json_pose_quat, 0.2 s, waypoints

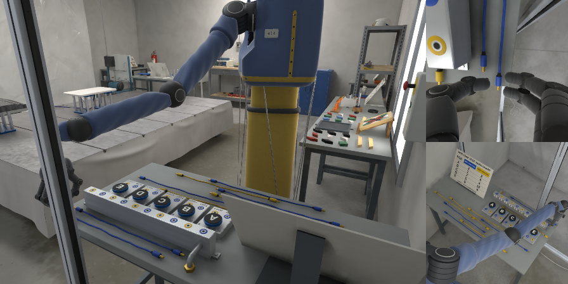R 855 -795 49, 0 1 -100, 94 -35 0, 24, tips 0 -24 159, 15 23 160, -15 23 160. Base. Camera 1641 -108 605, -93 -15 -34, -16 99 0
{"arm": {"position": [0.855, -0.795, 0.049], "rotation": [0.004, -0.820, -0.572, -0.001], "gripper": 0.024, "thumb": [0.000, -0.024, 0.159], "index": [0.015, 0.023, 0.160], "middle": [-0.015, 0.023, 0.160]}, "base": [0.000, 0.000, 0.000]}

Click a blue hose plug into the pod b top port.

{"arm": {"position": [0.858, -0.794, 0.039], "rotation": [0.004, -0.792, -0.611, -0.001], "index": [0.015, 0.023, 0.161], "middle": [-0.015, 0.023, 0.161]}}
